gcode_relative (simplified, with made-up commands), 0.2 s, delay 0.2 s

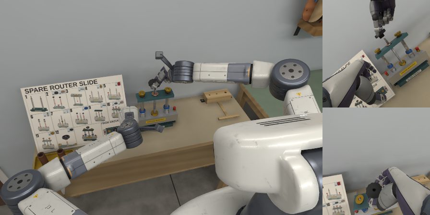R 732 2 278, 29 53 -80, 87 -49 0, 30, tips 15 15 125, 15 74 125, 7 45 63, -10 42 56, -22 42 51. L 628 123 167, 43 -4 -90, -90 9 -43, 46, tips 15 -5 125, 15 -88 125, 6 -43 74, -10 -40 66, -21 -39 59. Base. Camera -32 203 890, 69 -21 -70, -26 -97 4

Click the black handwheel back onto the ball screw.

T1 G91 G1 X1.1 Y-0.7 Z-2.1 A0.0 B0.0 C0.0 S14.5
T2 G91 G1 X0.0 Y0.0 Z0.0 A0.0 B0.0 C0.0 S45.9
